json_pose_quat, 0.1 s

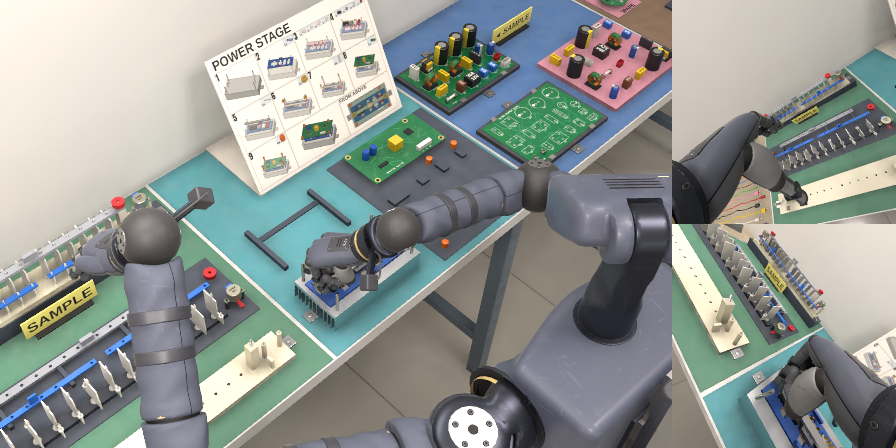R 516 79 79, 9 6 -99, 84 54 10, 0, tips 21 44 80, 19 40 122, 6 44 75, -10 40 67, -22 38 59. L 539 418 354, 0 0 -100, -99 -17 0, 96, tips 15 12 123, 21 -106 124, 4 -106 125, -13 -107 122, -28 -104 102. Base. Camera -209 688 1333, 49 -44 -75, -65 -76 1
{"right": {"position": [0.516, 0.079, 0.079], "rotation": [0.024, 0.480, 0.876, 0.046], "gripper": 0.000, "thumb": [0.021, 0.044, 0.080], "index": [0.019, 0.040, 0.122], "middle": [0.006, 0.044, 0.075], "ring": [-0.010, 0.040, 0.067], "little": [-0.022, 0.038, 0.059]}, "left": {"position": [0.539, 0.418, 0.354], "rotation": [0.002, -0.764, 0.645, 0.001], "gripper": 0.096, "thumb": [0.015, 0.012, 0.123], "index": [0.021, -0.106, 0.124], "middle": [0.004, -0.106, 0.125], "ring": [-0.013, -0.107, 0.122], "little": [-0.028, -0.104, 0.102]}, "base": [0.000, 0.000, 0.000]}

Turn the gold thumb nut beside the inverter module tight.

{"right": {"position": [0.527, 0.089, 0.080], "rotation": [0.025, 0.480, 0.875, 0.046], "thumb": [0.021, 0.045, 0.080], "index": [0.017, 0.048, 0.125]}, "left": {"position": [0.539, 0.421, 0.353], "rotation": [0.000, -0.764, 0.645, 0.000]}, "base": [0.000, 0.000, 0.001]}
